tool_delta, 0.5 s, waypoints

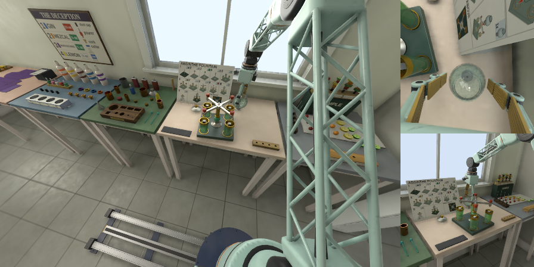R 296 581 841, 0 100 0, 47 0 88, 129. Base. Camera 659, 0 75 66, 100 0 0

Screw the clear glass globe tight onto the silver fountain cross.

R500500494500500500472 B500500500
